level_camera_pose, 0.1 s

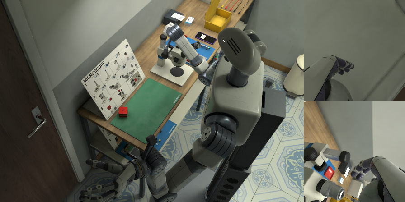R 180 1104 1337, 55 67 49, -73 10 68, 56, tips 15 11 124, 24 82 126, 7 82 125, -10 40 63, -22 40 58. L -148 760 315, -98 -17 0, -6 35 94, 96, tips 15 12 123, 21 -106 124, 4 -106 125, -13 -107 122, -28 -104 102. Base. Camera 2241, 3 79 61, 100 -4 0
R545776584555567549427510568056t500500500i500500500m500500500r500500500l500500500 L463690329402483500494535594096t500500500i500500500m500500500r500500500l500500500 B500500500

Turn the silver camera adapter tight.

R545774584547572551418515555056t500499500r500500502
